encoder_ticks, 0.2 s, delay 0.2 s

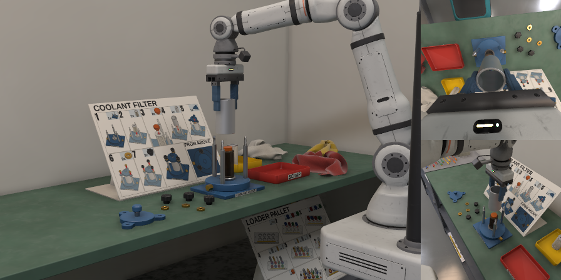R joints -23 11 90 0 79 23, 503 191 255, -1 0 -100, 0 100 0, 58. Torso joints 415. Camera -603 1277 401, 72 -67 -16, -68 -73 -1
1784,2172,3072,2052,2950,2312,58,415

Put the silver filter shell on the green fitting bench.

1674,2278,2886,2053,3030,2422,48,415
